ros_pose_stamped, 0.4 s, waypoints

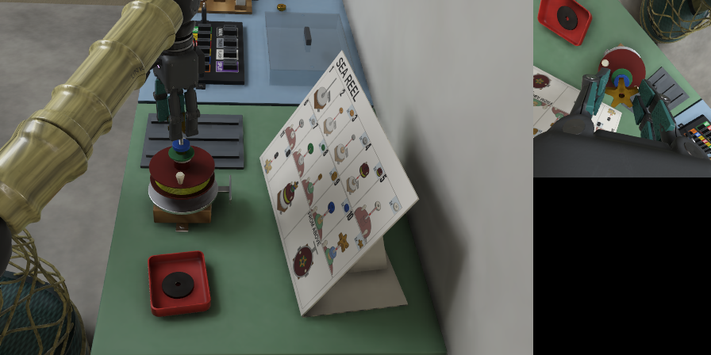R 589 75 214, 0 0 -100, -67 74 0, 49. Camera 926 -758 881, -15 73 -67, 97 25 6
pose: {position: {x: 0.5891, y: 0.0747, z: 0.2136}, orientation: {x: 0.359, y: -0.933, z: 0.000, w: 0.001}}
gripper: {position: 0.0494}

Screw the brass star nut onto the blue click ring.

pose: {position: {x: 0.5880, y: 0.0744, z: 0.2028}, orientation: {x: 0.359, y: -0.933, z: 0.001, w: 0.001}}
gripper: {position: 0.0397}
